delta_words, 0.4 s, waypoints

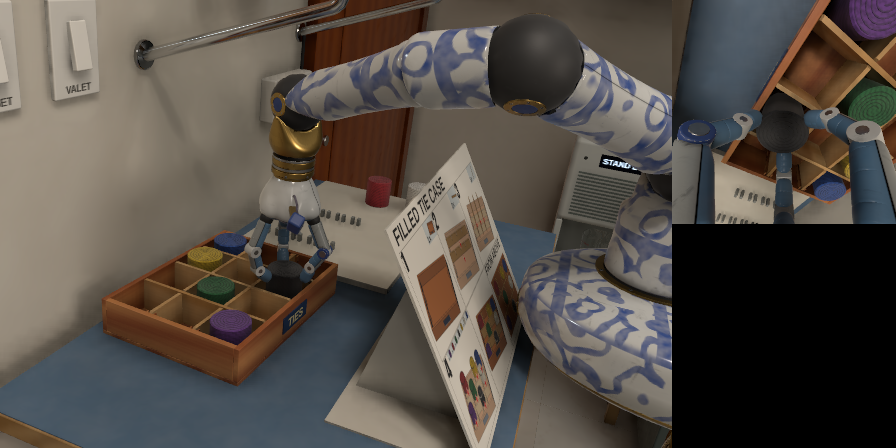R -34 433 847, -1 100 3, -93 -2 37, 49, tips 0 -34 146, 28 16 145, -27 16 145. Base. Camera 1337, 4 39 92, 100 -10 0

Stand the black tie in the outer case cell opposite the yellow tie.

R down 13 away 2 tipnear 2 close 13t500499500i501500500m499500500 B500500500
